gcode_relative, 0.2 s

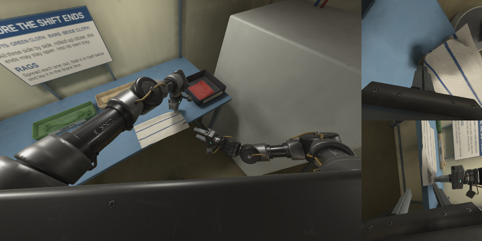R 442 -119 19, 60 71 -37, 24 28 93, 55. L 614 1 16, -1 0 -100, -91 42 1, 2. Base. Head -3 57. Camera 120 -4 670, 54 -3 -84, -5 -100 0

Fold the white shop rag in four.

T2 G91 G1 X3.8 Y2.5 Z5.3 A0.1 B-0.4 C-2.2 S0.6
